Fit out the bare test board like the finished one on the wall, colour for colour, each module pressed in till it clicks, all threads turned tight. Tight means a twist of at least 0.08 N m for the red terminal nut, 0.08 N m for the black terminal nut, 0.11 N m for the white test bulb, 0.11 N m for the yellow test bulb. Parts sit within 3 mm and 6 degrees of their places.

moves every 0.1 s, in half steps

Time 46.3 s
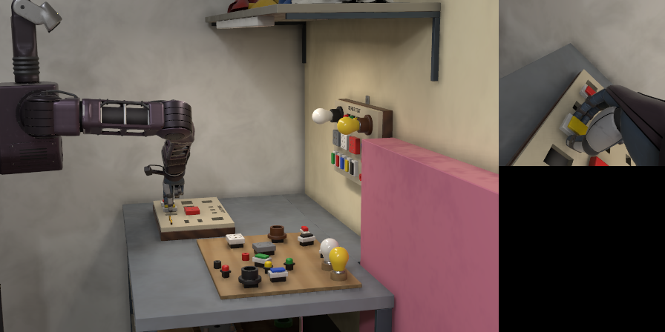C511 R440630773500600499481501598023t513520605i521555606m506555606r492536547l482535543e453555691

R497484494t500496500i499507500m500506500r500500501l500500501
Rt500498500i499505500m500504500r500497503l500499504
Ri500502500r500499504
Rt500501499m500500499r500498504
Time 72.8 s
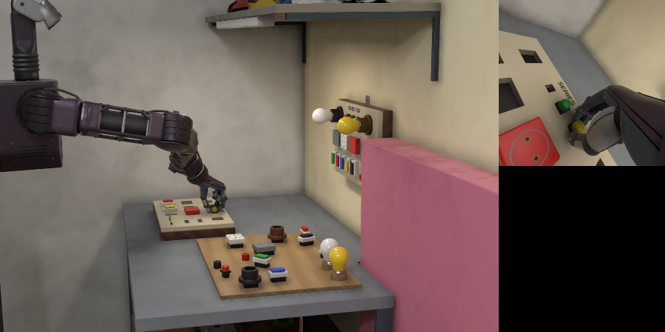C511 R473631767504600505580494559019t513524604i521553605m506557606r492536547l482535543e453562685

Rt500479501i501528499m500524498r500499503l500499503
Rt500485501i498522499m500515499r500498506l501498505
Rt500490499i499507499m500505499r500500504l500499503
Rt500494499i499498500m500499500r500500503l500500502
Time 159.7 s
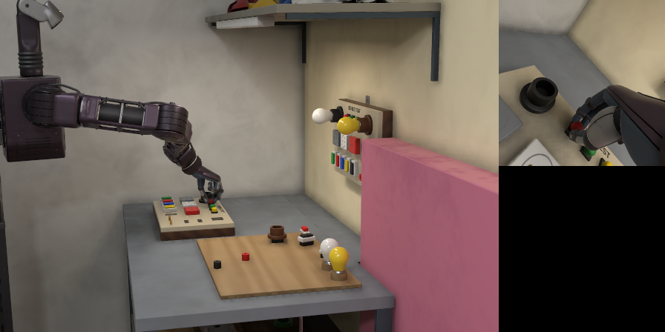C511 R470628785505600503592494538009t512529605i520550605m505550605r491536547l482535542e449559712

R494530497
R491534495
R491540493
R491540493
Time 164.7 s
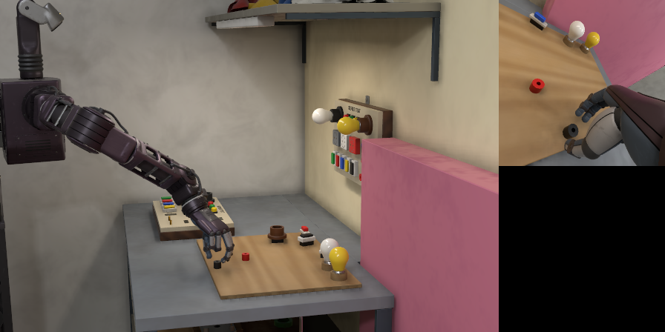C511 R481634660500600500583500444033t513516604i520562605m505561605r492534556l482532551e415553640

R498518502t500504500i500495500m501495500
R498508502t500504500i500494500m500495500
Rt500504500i500494500m500495500
Rt500504500i500494500m500495500
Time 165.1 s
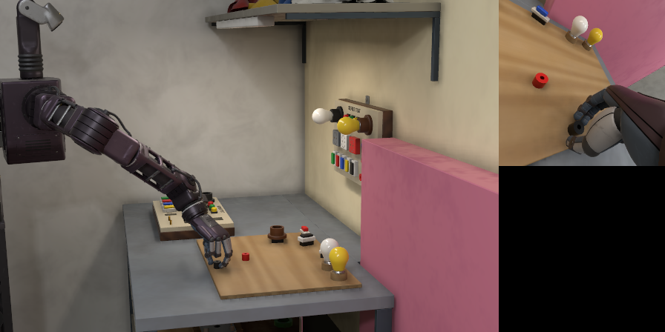C511 R481637660500600499583500444022t513521605i520555606m505555605r492534556l482532551e416554641

Rt500505500i500494500m500495500
Rt500505500i500494500m500495500
Rt500505500i500494500m500495500
Rt500502499i500498499m500499499
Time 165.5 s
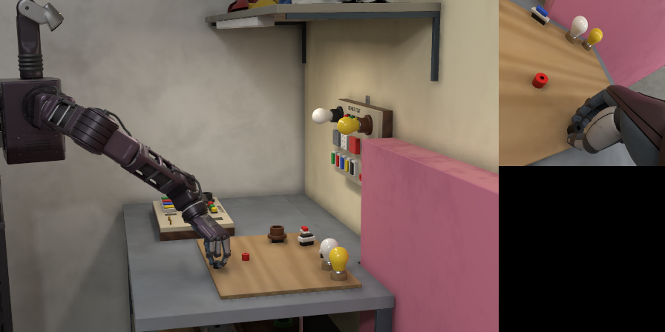C511 R481637660500600499583499444013t513524605i520549606m506550606r492534556l482532551e416554641

R498494502t501507498i499497498m500497498r500500499l500501499
R498484502t501512496i499496498m499496497r500500497l501500498
R498462502500498500500l501500498
R497440508500494500500t501511497i499495498m500495498l501500498
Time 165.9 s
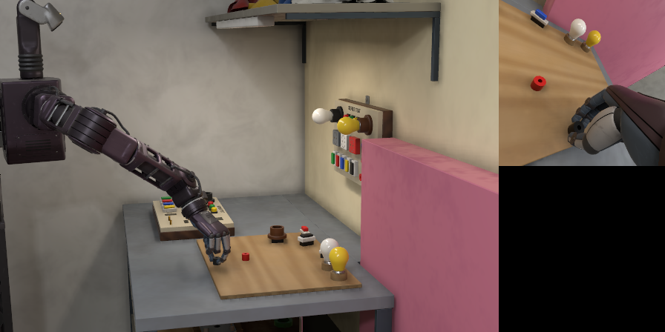C511 R481633660500600499583499445012t513525604i520549605m505550605r492534553l482533549e414553640

R490426530500482500500i499494498r500500498l501500498
R483424557500466500500r500500498l500500498
R475446584500450500500
R470474603502442500500r500500498l500500498
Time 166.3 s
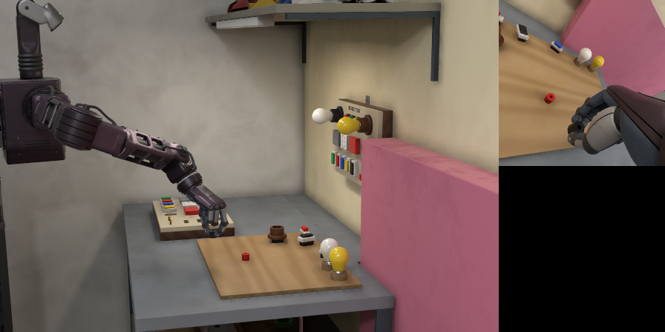C511 R478619670500600499593499464012t513525604i520549605m506550605r492534551l482533546e408551636

R468494609502438502500
R470504607500442502500
R474512590500458500500r500500498l500501498
R479516567500474500500
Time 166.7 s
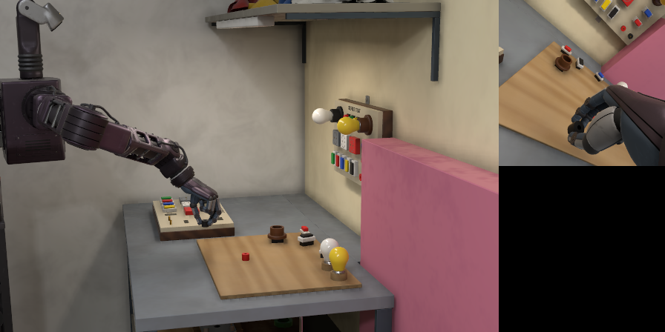C511 R472620691500600500600500502012t513525604i520549605m506550605r492534550l482533545e412552638

R487510538
hold
R498500502502500500500r500501499l500501499
R500500500
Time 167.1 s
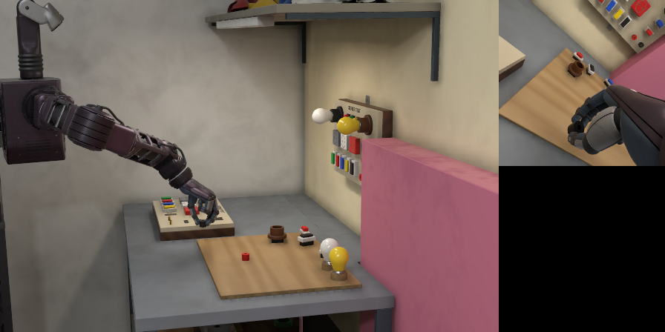C511 R471621696500600500600500507012t513525604i520549605m506550605r492534548l482534543e414552640

hold
hold
Rm499494498r499501500 B498495505
B494486514
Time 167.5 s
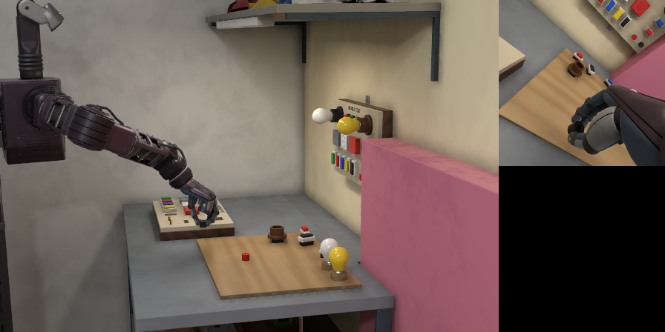C511 R471621696500600500600500508012t513525604i520549605m506550605r492535547l482535543e415552639

B489474524
B485464533
B482456541
B480450547
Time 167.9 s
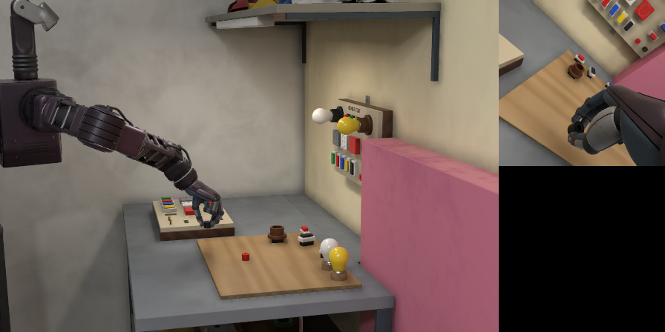C511 R474621692500600500599500517011t513525604i520549605m505550605r491535547l482535543e423552631

B478445552
B477441556
B477439557
B477442553
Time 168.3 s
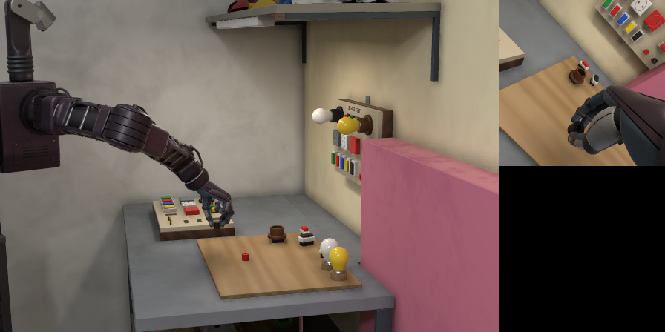C511 R481621689500600500595500532011t513525604i520549605m505550605r491535547l482535543e439552619

B478445551
B481451547
B484459539
B486467530
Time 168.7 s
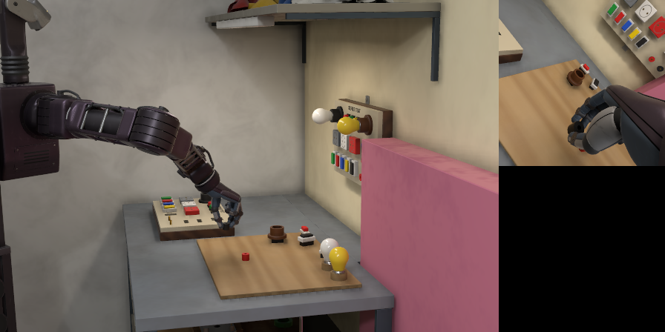C511 R486620686500600500589500545011t513525604i520549605m505550605r491535547l482535543e455552612

B489476521
B495487512
hold
hold
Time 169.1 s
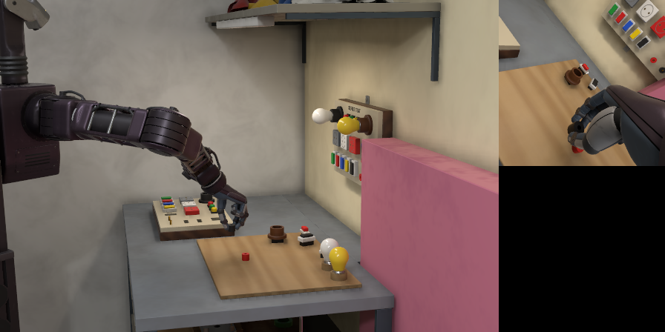C511 R490621684500600501588500548011t513525604i520549605m505550605r491535547l482535543e461552609

hold
hold
hold
hold
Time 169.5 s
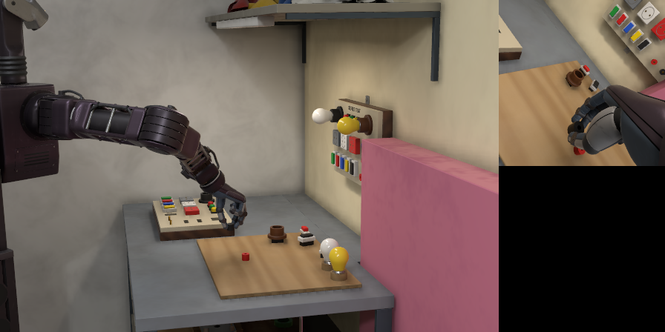C511 R489621685500600500588500548011t513525604i520549605m505550605r491535547l482535543e461552609

hold
hold
R484504518500486500500
R467504537500472500500
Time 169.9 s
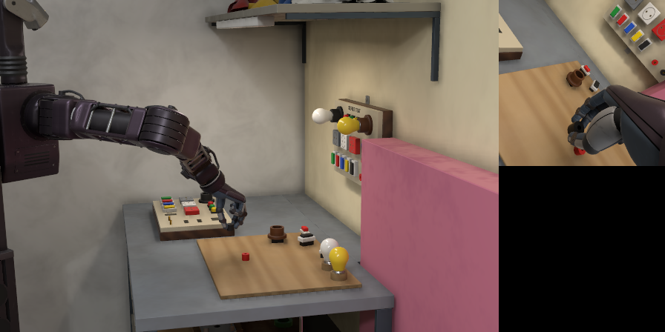C511 R488621686500600500586500551011t513525604i520549605m505550605r491535547l482535543e461552610

R449506557500458500500
R441506569500450500500
R434508576500444500500
R432508578500442500500
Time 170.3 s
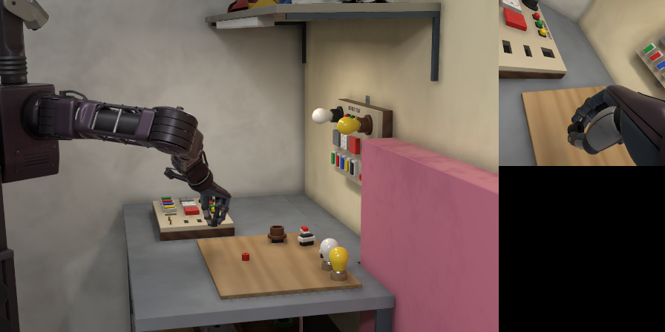C511 R476622700500600500564500577011t513525604i520549605m505550605r491535547l482535543e465554617

R430506578500442502500e532502574
R430506578500444502500e532498586
R430506580500442500500
R430508578500442500500
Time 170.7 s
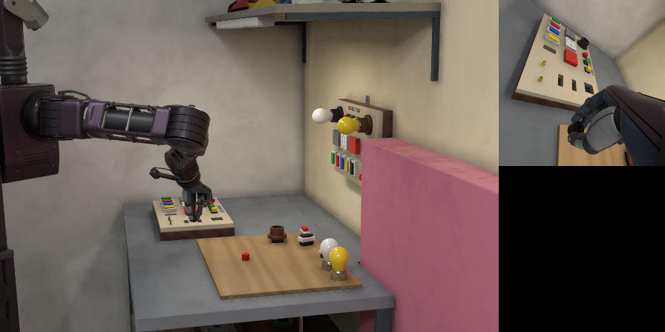C511 R461623717500600499528500596011t513525604i520549605m505550605r491535547l482535543e471554632

R432506576502444502500
R437506571500448502500
R448504560500456500500
R462502546502466500500
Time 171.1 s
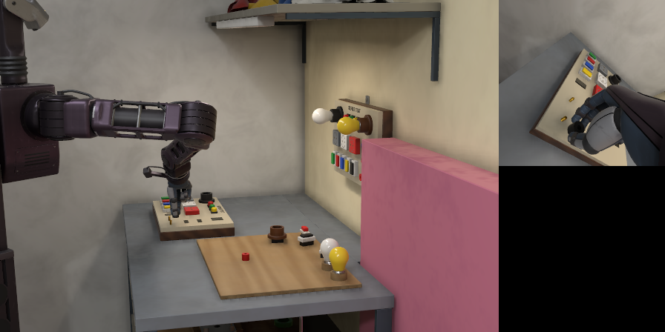C511 R448624732500600499491501600011t513525604i520549605m505550605r491535547l482535543e474553650

R479502521502482500500e499490553
R495502505e500492528
Re500500514
hold
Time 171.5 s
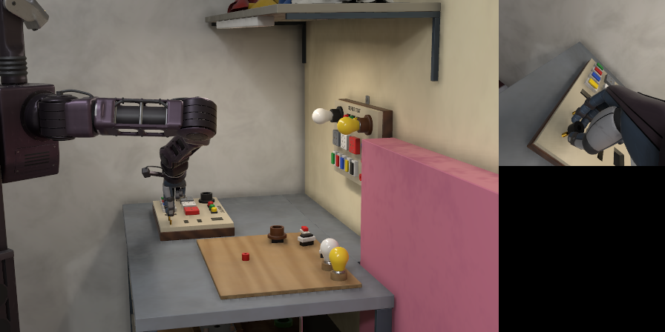C511 R445624735501600500483500599011t513525604i520549605m505550605r491535547l482535543e474552655

hold
hold
hold
R503502495
R505504495
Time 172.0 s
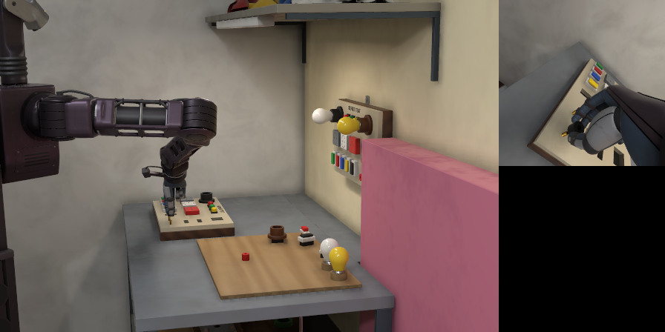C511 R445624735500600500483500599011t513525604i520549605m505550605r491535547l482535543e474552654

hold
hold
R501502496
hold
hold
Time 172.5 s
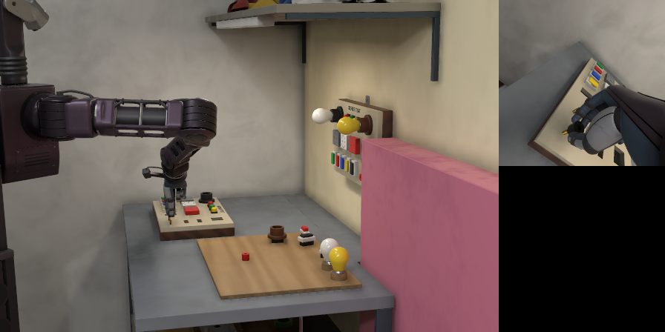C511 R445624735500600500483500599011t513525604i520549605m505550605r491535547l482535543e474552654

R499506496501500504500
R497510496503500506500
R499512496
R502512498
